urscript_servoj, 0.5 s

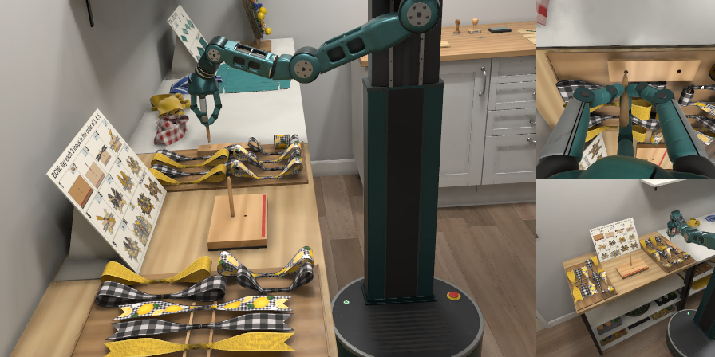R joints 103 59 49 -12 -70 -161, -84 -619 976, 0 0 -100, 52 86 0, 4, tips 0 -11 151, 8 5 152, -9 5 152. Torso joints 669. Base. Camera 1773 -385 1633, -91 -3 -42, 0 100 -7
servoj([1.7950, 1.0340, 0.8511, -0.2168, -1.2157, -2.8164])
rq_move(248)
set_thumb([0.000, -0.011, 0.151])
set_index([0.008, 0.005, 0.152])
set_middle([-0.009, 0.005, 0.152])
set_torso([0.669])
set_base([0.000, 0.000, 0.0000])

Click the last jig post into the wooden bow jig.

servoj([1.6312, 1.0913, 0.9020, -0.3063, -1.4198, -2.6858])
rq_move(255)
set_thumb([0.000, 0.001, 0.145])
set_index([-0.007, -0.004, 0.141])
set_middle([0.007, -0.004, 0.141])
set_base([0.000, 0.000, 0.0004])
